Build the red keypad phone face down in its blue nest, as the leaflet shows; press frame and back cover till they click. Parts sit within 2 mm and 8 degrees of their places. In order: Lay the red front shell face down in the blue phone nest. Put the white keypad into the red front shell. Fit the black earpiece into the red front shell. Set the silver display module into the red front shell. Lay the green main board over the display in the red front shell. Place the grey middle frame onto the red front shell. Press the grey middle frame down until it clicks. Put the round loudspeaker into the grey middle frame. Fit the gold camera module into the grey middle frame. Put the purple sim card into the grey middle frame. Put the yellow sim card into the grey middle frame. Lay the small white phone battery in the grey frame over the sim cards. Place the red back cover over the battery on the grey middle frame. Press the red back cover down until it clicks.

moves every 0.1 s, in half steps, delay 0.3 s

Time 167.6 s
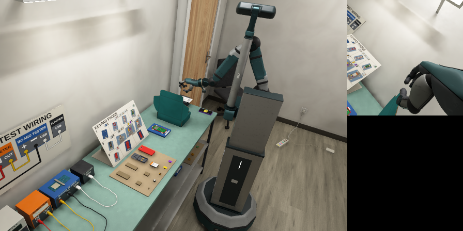C533 R535699642442580515422440521006t517532607i518562607m506543575e634599619

hold
hold
B500500499
B500500489
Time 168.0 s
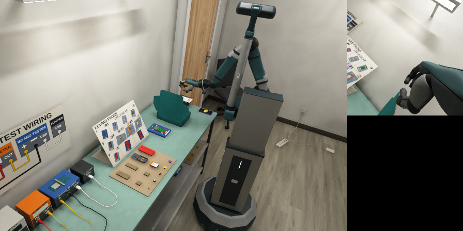C533 R535699643439577517426437521006t517532607i518562607m506543575e632600620

B500500472
R503500503 B500500455
B500500448
R501500501 B500500451
B500500466
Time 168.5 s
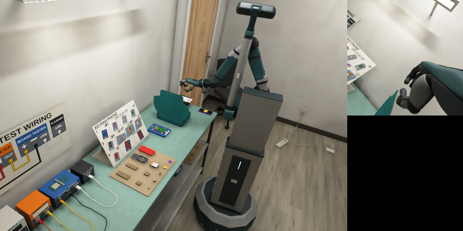C533 R537700647440577519426437523006t517532607i518562607m506543575e633600621

B499500486
R499500496 B495500499
B489500502
B481500501
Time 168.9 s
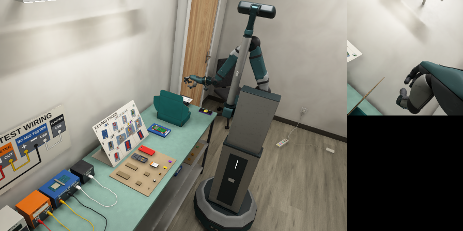C533 R545700664443577527430437533006t517532607i518562607m506543575e636600625

B473500500
B466500500
B459500500
R500500500 B453500500
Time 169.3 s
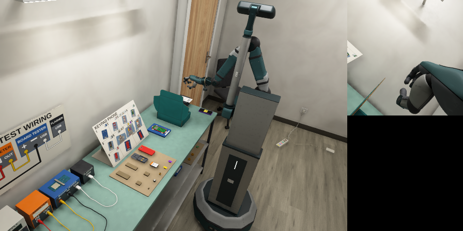C533 R543700660442577526430437533006t517532607i518562607m506543575e634600622

B447500500
B442500500
B437500500
B433500500
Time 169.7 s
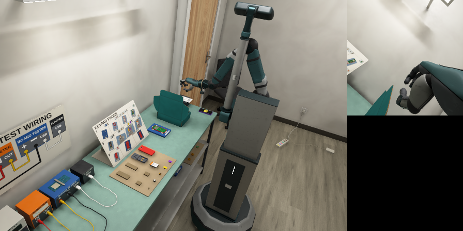C533 R535700646443577527430437533006t517532607i518562607m506543575e627600607

B430500500
B428500500
B426500500
B425500500
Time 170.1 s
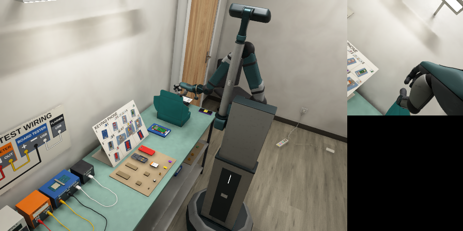C533 R523700623443577527430437533006t517532607i518562607m506543575e614600585

B425500500
B425500501
B427500501
B429500500
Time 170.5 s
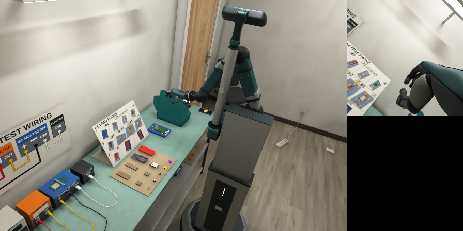C533 R508700596443577527430437533006t517532607i518562607m506543575e600600558

B432500500
B435500500
B440500500
B445500500
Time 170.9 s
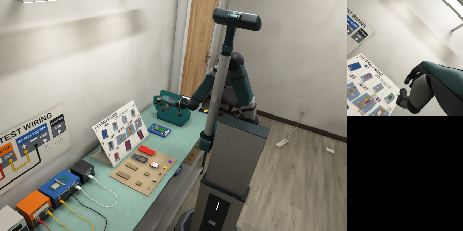C533 R493700569443577527430437533006t517532607i518562607m506543575e585600531

B451500500
B456500500
B463500500
B470500500
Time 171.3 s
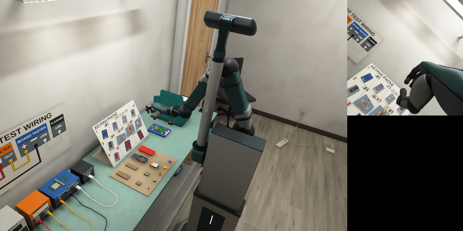C533 R481700547443577527430437533006t517532607i518562607m506543575e573600508

B478500500
B485500500
B493500500
hold
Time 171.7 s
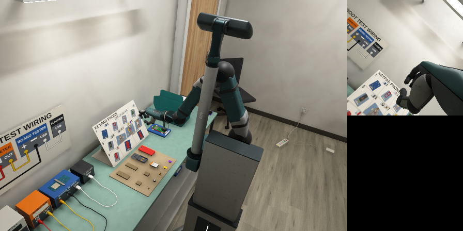C533 R473700532443577527430437533006t517532607i518562607m506543575e565600494

hold
hold
hold
hold
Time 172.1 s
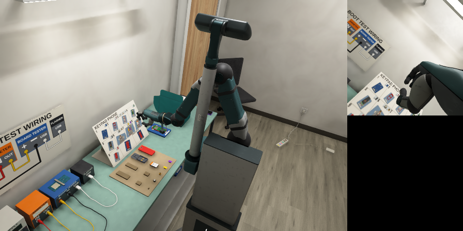C533 R472700529443577527430437533006t517532607i518562607m506543575e563600490

hold
R499512504499500496500
R499528507497502491500
R497552514494502489500
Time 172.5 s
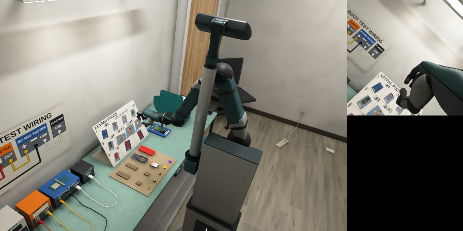C533 R472700529443577527430437533006t517532607i518562607m506543575e563600491

R496572521493504484500
R493588527490504479500
R491596528489504474500
R494598528489504474500
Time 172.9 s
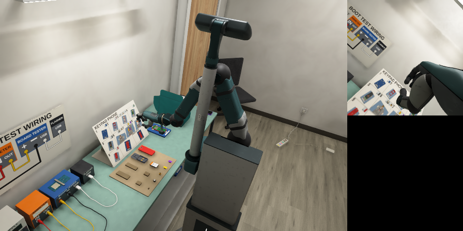C533 R472706531447581525427441535006t517532607i518562607m506543575e560602492

R494600528489504474500
R493600530489504474500
R494600531490504476500
R494600531490504476500
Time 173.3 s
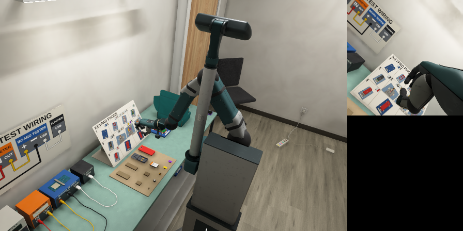C533 R470725536462590520420457541006t517532607i518562607m506543575e549611499

R493600530488502476500
R493600530488504476500
R494600531489502477500
R495592527489502480500
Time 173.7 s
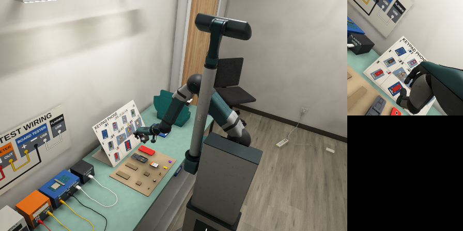C533 R469747542479597513414475545006t517532607i518562607m506543575e539623507

R496580521490502484500
R497562511
R501542504500500497500
R501524501
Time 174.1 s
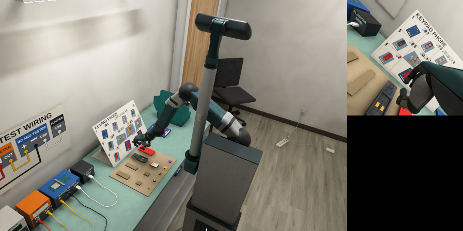C533 R468768548496600505413494549006t517532607i518562607m506543575e532639514

R500512500
hold
hold
hold
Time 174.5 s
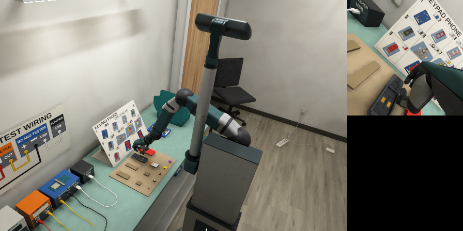C533 R468778549500600503413499549006t517532607i518562607m506543575e529647516

hold
R500510494500500500500
R500522489
R499528487
R497528489500498500500
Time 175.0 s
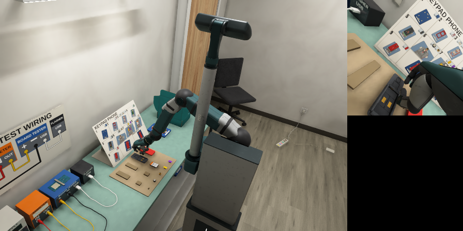C533 R468779549500600503413498549006t517532607i518562607m506543575e529648516

R499526493
R500520497
R501514499
R500508500
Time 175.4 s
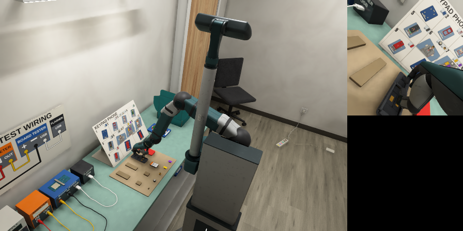C533 R468785546500600503412499548006t517532607i518562607m506543575e527652516

R500506500
hold
Rt500504501i500496501
hold
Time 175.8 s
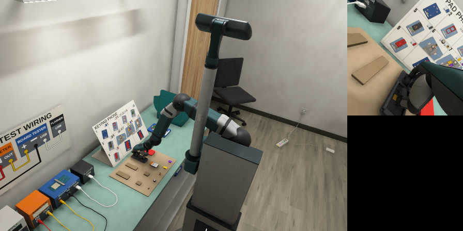C533 R468787546500600503412499548006t517532606i518562607m506543575e526655516

Ri500495501
Ri501495500
R500506500i501495500
Rt500502500i500500499
Rt501498500i500498499m500500499
